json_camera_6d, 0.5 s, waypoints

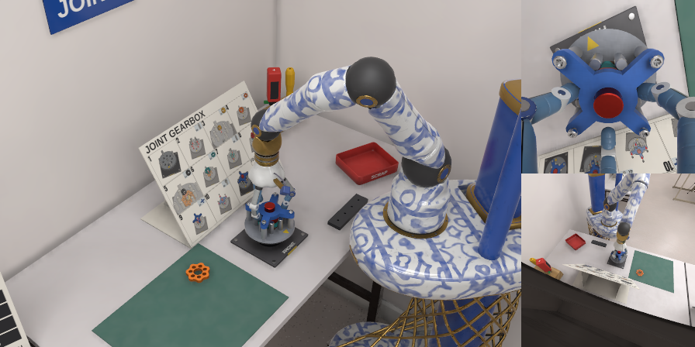R 16 84 1575, 1 79 62, -100 0 2, 65, tips 0 -43 147, 37 21 147, -31 18 146. Base. Camera 1148, 0 -78 -62
{"arm": {"position": [0.016, 0.084, 1.575], "rotation": [-0.017, 0.617, -0.787, -1.000, -0.004, 0.018], "gripper": 0.065, "thumb": [0.000, -0.043, 0.147], "index": [0.037, 0.021, 0.147], "middle": [-0.031, 0.018, 0.146]}, "base": [0.000, 0.000, 0.000]}

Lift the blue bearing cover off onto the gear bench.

{"arm": {"position": [0.016, 0.084, 1.575], "rotation": [-0.017, 0.617, -0.787, -1.000, -0.004, 0.018], "gripper": 0.060, "thumb": [0.000, -0.043, 0.147], "index": [0.037, 0.021, 0.147], "middle": [-0.024, 0.014, 0.146]}, "base": [0.000, 0.000, 0.000]}
